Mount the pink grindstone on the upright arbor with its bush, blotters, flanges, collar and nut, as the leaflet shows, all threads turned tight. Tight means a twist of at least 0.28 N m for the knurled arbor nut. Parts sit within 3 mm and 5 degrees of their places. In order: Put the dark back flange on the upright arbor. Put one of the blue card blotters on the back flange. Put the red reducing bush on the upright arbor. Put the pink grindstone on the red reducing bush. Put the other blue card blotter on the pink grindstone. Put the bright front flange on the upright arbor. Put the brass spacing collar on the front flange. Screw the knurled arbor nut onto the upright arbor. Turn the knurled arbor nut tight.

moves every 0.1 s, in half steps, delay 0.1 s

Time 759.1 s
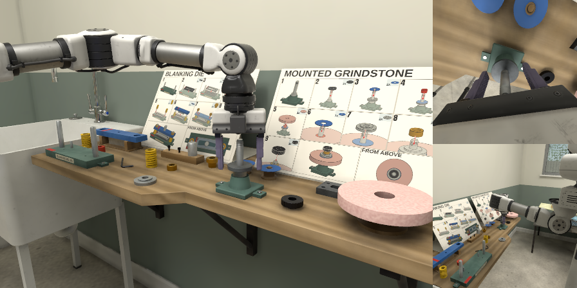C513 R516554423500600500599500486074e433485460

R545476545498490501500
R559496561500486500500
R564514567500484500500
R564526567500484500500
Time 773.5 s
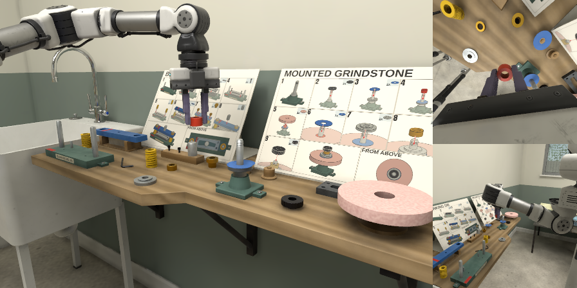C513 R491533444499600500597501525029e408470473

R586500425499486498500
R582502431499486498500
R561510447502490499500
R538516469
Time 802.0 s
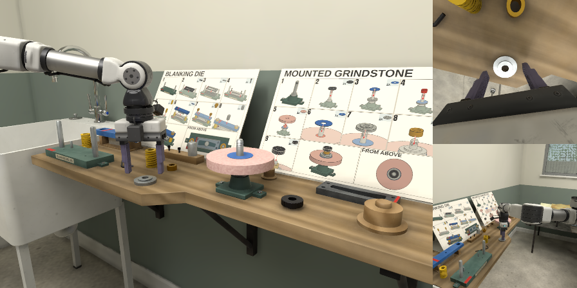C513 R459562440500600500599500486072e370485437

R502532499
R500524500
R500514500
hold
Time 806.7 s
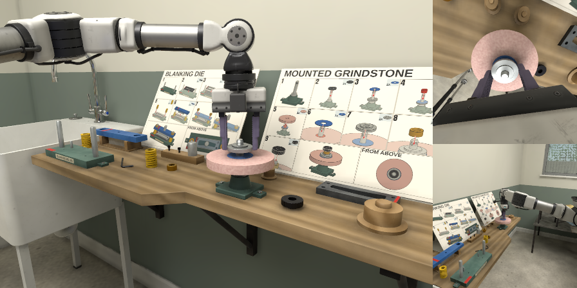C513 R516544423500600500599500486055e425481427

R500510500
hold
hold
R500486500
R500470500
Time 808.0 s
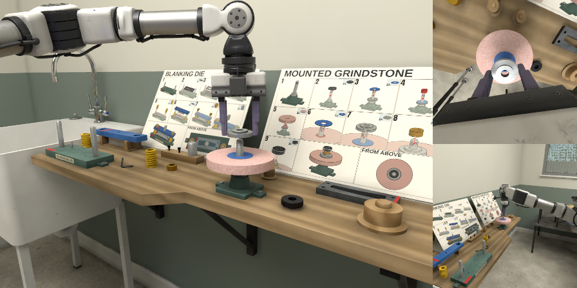C513 R516536423500600500599500486055e425477427

R499516498
R499522498
R500524500
R501532502
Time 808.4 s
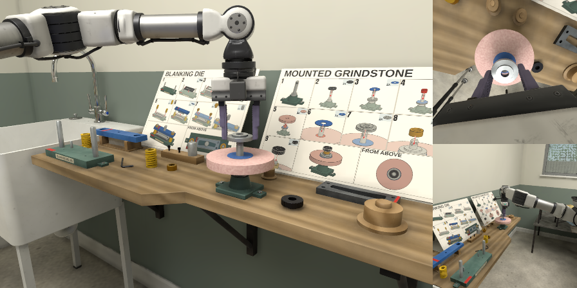C513 R516539423500600500599500486055e425478427

R500540500500500500490
R500538500500500500490
R500528500500500500490
R499510498
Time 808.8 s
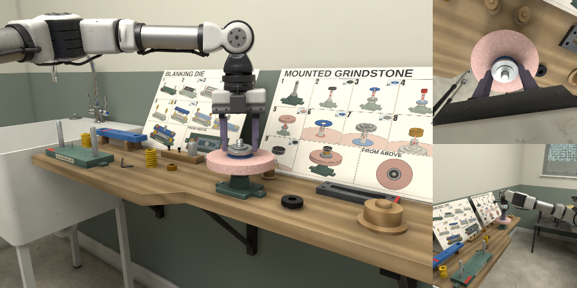C513 R516545423500600500599500486054e425482428

hold
hold
hold
hold
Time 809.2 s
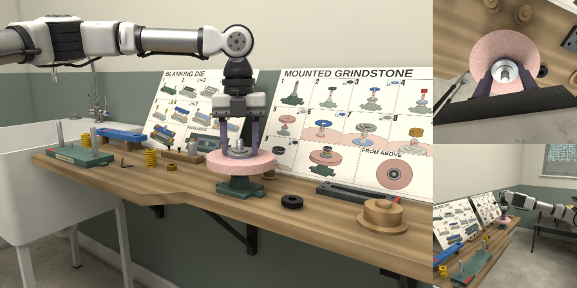C513 R516547423500600500599500486054e425482428

R500504500500502500516
hold
R500502500500500500500
hold
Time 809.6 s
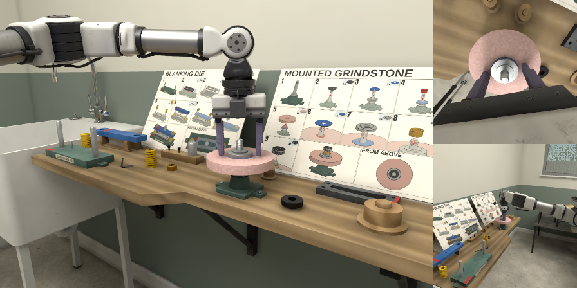C513 R516547423500600500599500485070e425482428

hold
hold
R500472500
R496446502500500500474
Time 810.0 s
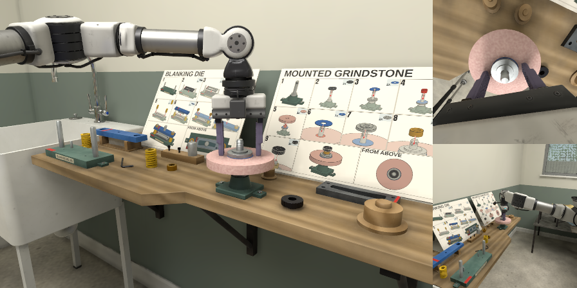C513 R516547423500600500599500486070e425482428

R482430517
R460440538
R439470559
R425504570
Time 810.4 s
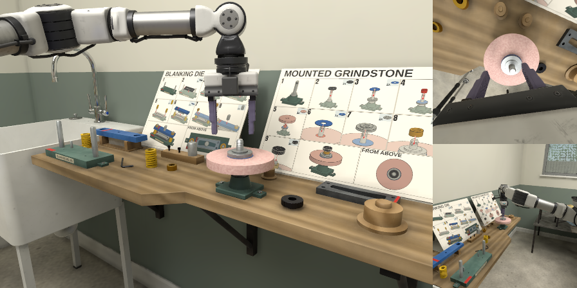C513 R511535428500600500599500486065e422477428

R420532575
R423544576
R422546574e430514521
R422546574
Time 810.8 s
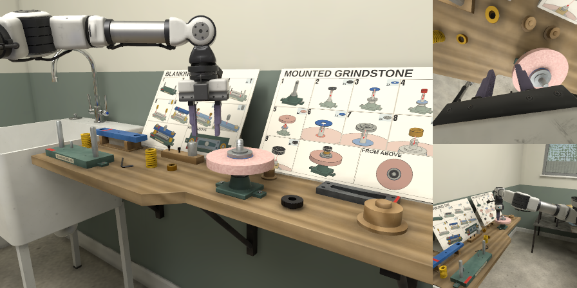C513 R496541443500600500599500486044e406478434

R422546574
R424548573
R428552569501500502500
R436556561
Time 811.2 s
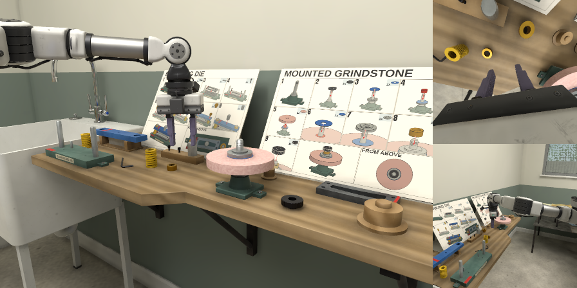C513 R480550457500600499599499486044e393482437

R458554542
R479548521
R494528507
R500510500
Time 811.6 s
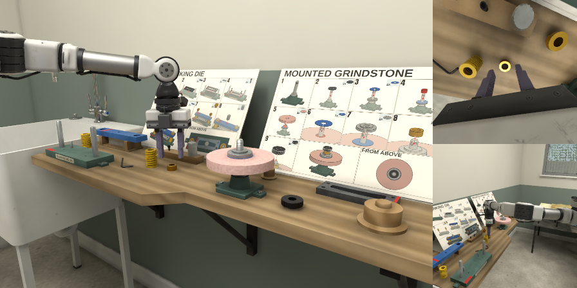C513 R472561464500600500599500485044e386488438

hold
hold
hold
R501516502
R501532502
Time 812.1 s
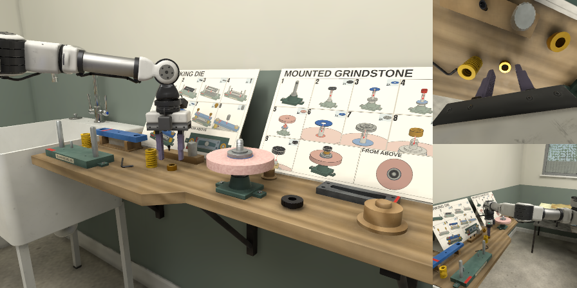C513 R472561464500600500599500486044e386488438

R500538500
R502530499
R502516499
R500506500
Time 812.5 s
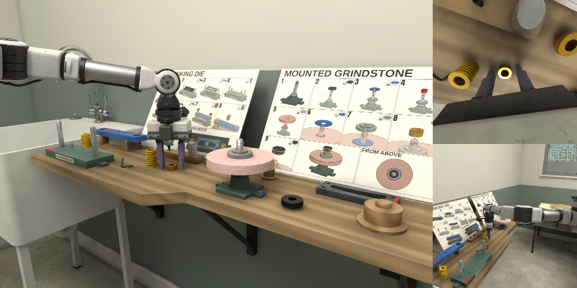C513 R473568464500600500599500486044e387491439

hold
R498500501500500500476
hold
R500500500
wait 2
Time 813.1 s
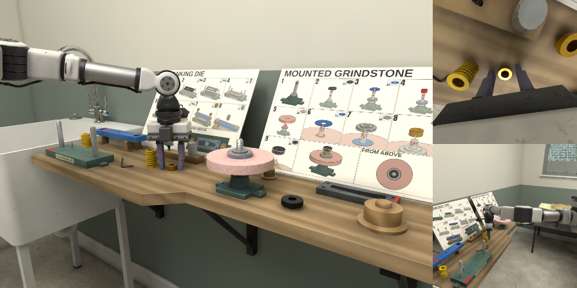C513 R473568464500600500599500486043e387492439

hold
hold
hold
hold
R500500500500500500490
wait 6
R502476499
R505450496
R517424483
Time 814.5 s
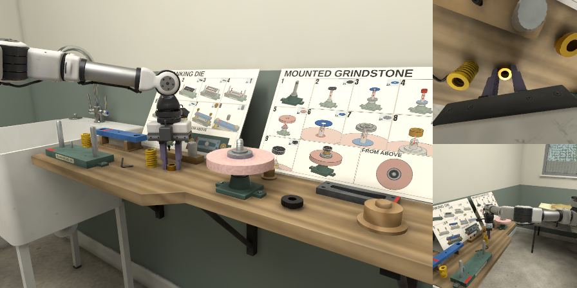C513 R473568464500600500599500486026e387491439

R531416468
R552424450
R566440438
R574450431
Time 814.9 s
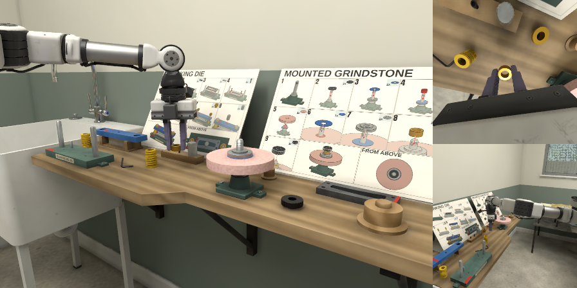C513 R478551459500600500599500486026e390483438

R574452431
R574454431
R575454430499500498500
R575456430
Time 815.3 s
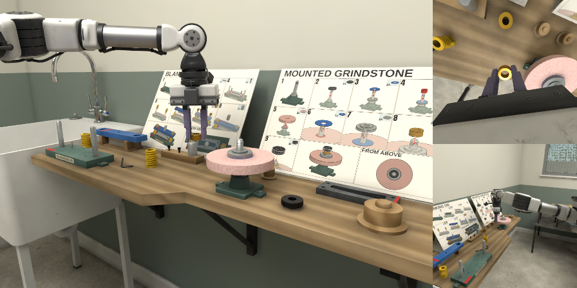C513 R491543447499600500599501486026e403478435

R575458428
R576470427
R574486431
R555504448
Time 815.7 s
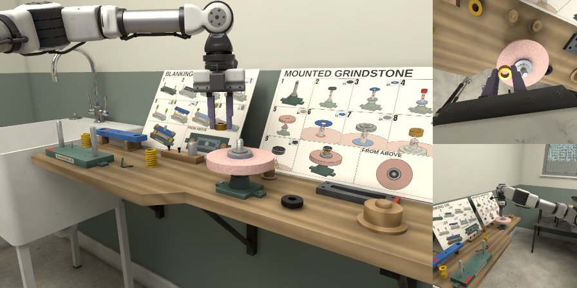C513 R508534431500600500599500486026e417475430

R532516470
R513514490
hold
hold
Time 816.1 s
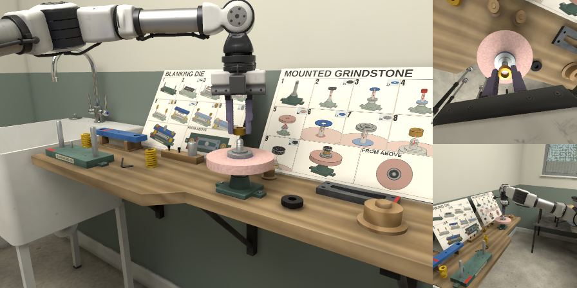C513 R516535423500600500599500486026e425476426

R500500500
hold
R500506500
R500516500
R500526500
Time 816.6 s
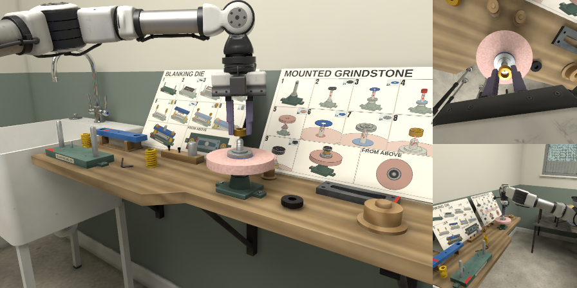C513 R516536423500600500599500486026e425477426

R500532500
R500530500
R500528500
R500520500
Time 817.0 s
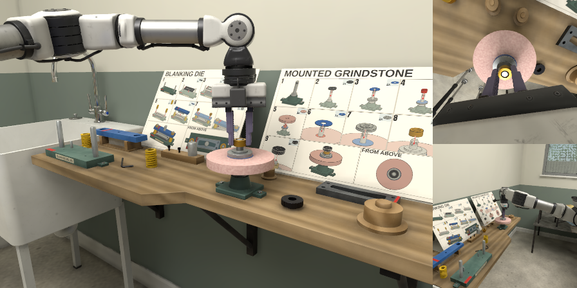C513 R516542423500600500599500486026e425479427

hold
R500502500
hold
hold
R500502500500500500532
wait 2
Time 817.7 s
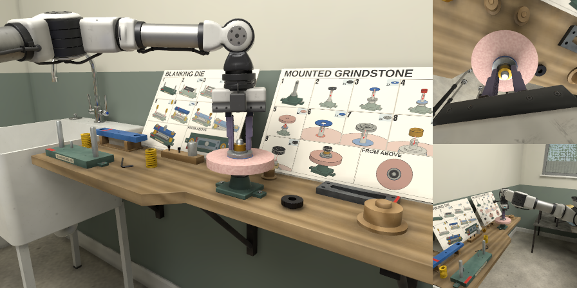C513 R516544423500600500599500486026e425480427

hold
hold
hold
hold
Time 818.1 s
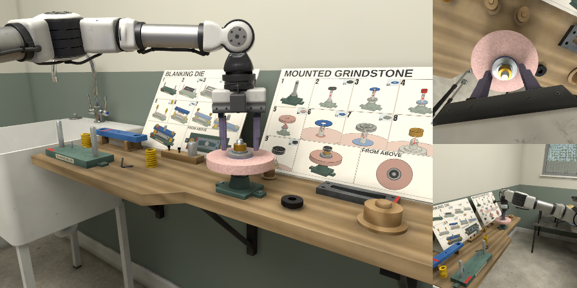C513 R516544423500600500599500486058e426481427

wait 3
R500476500
R505454496500498500500
R520444482500490500500
R539456464498480501500
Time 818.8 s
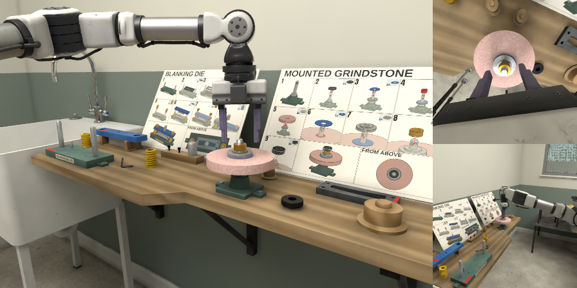C513 R517538423500600500599500487058e426479427

R554482451498472501500
R559508446500466500500
R559532446500464500500
R558546449500464500500
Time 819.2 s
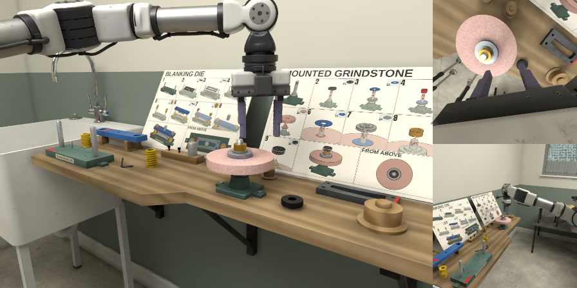C513 R527536413500600500600500507058e435477421

R557558452500464500500
R553566453499466498500
R540574464499472498500
R528576476499482498500
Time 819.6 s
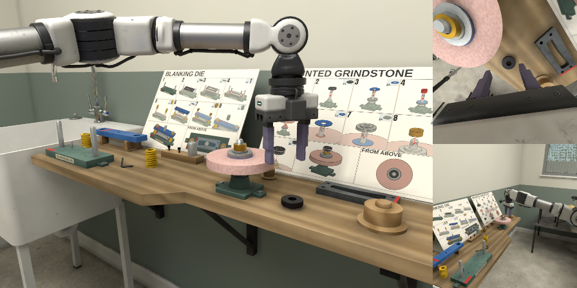C513 R538548404500600500595500531058e447483412

R515568489500490500500
R507552497
R502528499
R500510500
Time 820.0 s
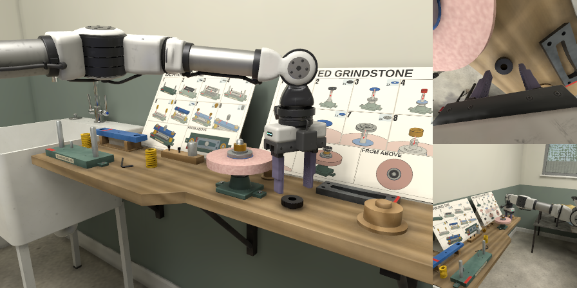C513 R541561401499600500593501537058e451490409

hold
hold
hold
R498516501
R496530500
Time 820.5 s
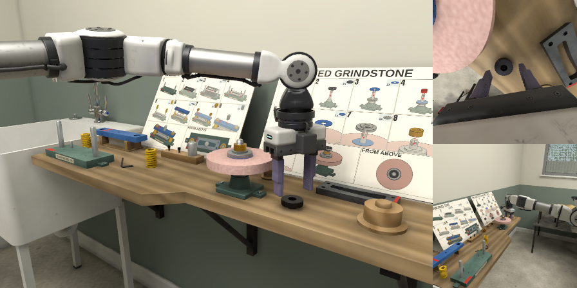C513 R541561401500600500593500537058e451491409

R497536499
R500528500
R500516500
hold
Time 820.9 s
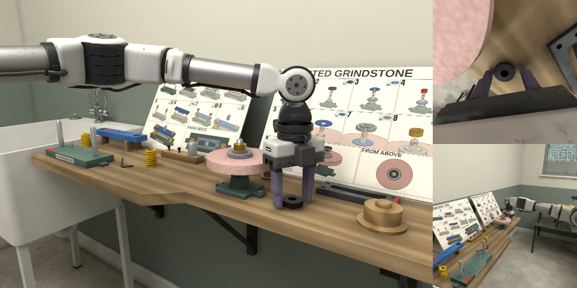C513 R540567401500600500593500537058e451494410

hold
R500500500500500500475
hold
hold
hold
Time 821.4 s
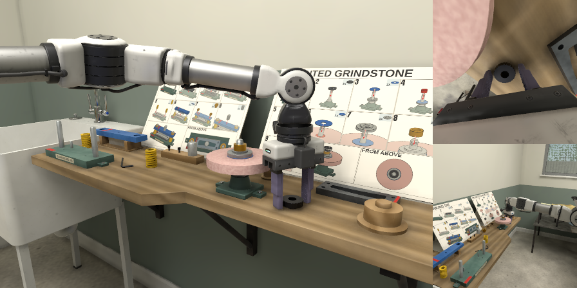C513 R540568401500600500593500537049e451494410

hold
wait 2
R499500498500500500490
hold
R500500500
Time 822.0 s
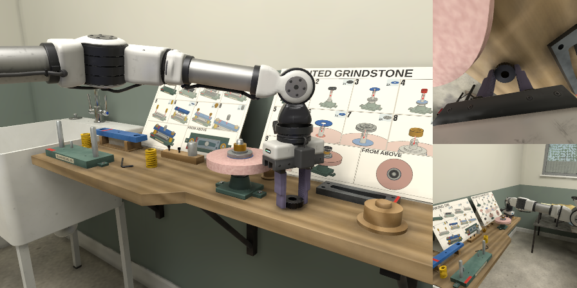C513 R540568401500600500593500537041e451494410

hold
hold
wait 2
R500472500
R498440501
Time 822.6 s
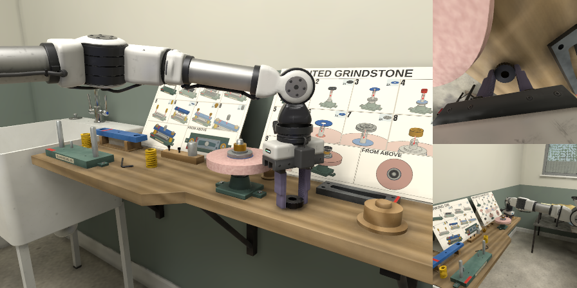C513 R540568401500600500593500537041e451494410

R492404506500494500500
R481392516500488500500
R464396532500478500500
R450410543500468500500
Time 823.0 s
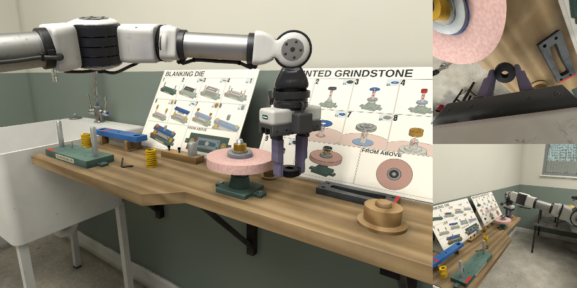C513 R538549403500600500591500542041e449486411

R441424554500460500500
R438436557500458500500
R434458562498458501500
R432478562498460501500
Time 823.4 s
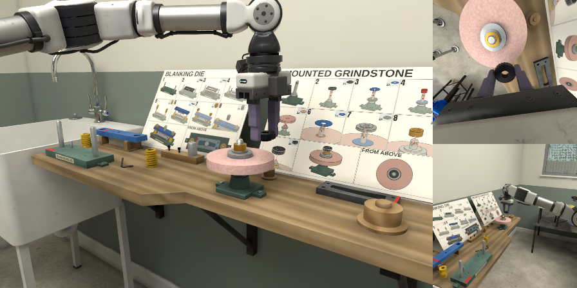C513 R528536413501600500578499562041e437476419

R444500550499470503500e446484527
R464514532501474502500
R484514514500446500500
R496506506500408500500
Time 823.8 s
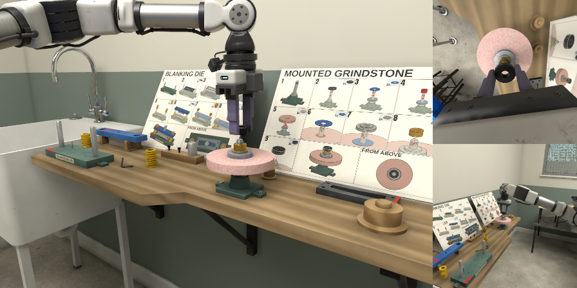C513 R517535423500600500559500581041e426472425

R500500500498384501500
R502500499498388501500
R500500500499426498500
hold
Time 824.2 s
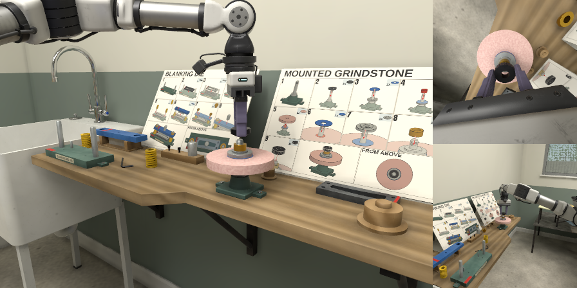C513 R517535423500600500489500599041e426470424

R498498501500494500500
hold
hold
R499508498
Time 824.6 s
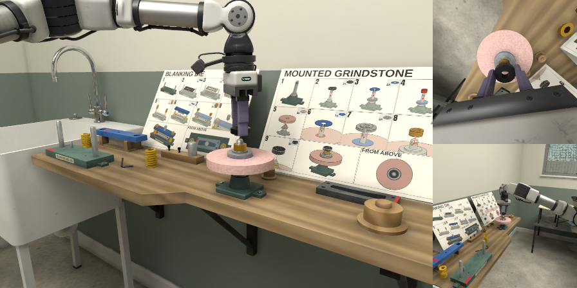C513 R516535423500600500483500599041e426469424

R499514498
R499518498
R500514500
hold
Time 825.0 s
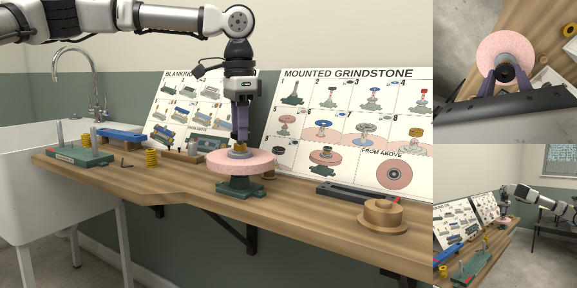C513 R516538423500600500483500599040e426470424

hold
R499504498500544500500
R499504498500590500500
R499502498500616500500
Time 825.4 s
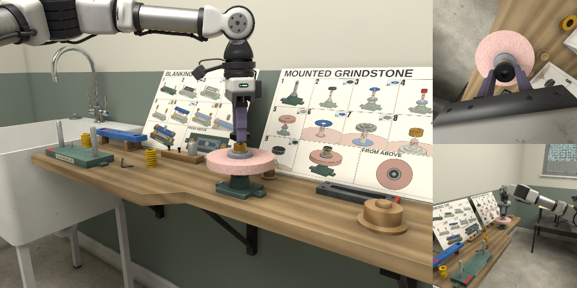C513 R516538423500600500501500600040e426471425

R499502498500618500500
R499502498502618499500
R499502498502618499500
R499502498502618499500
